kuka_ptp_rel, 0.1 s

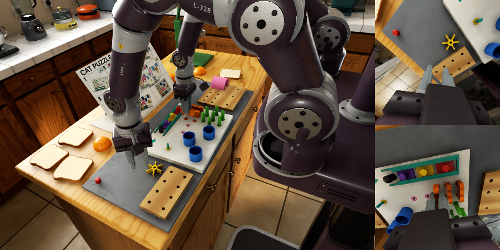R joints -11 55 6 98 0 21 8, 468 -112 76, -1 0 -100, 5 -100 0, 10. L joints 7 28 34 95 0 23 -57, 430 234 129, 0 0 -100, -77 -64 0, 27. Torso joints 920. Base. Camera 56 564 640, 41 -66 -63, -87 -48 -6

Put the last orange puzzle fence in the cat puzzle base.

R: PTP_REL {A1 -0.09, A2 0.53, A3 0.49, A4 0.03, A5 0.00, A6 -1.05, A7 0.09}
R: GRIP(0.0)
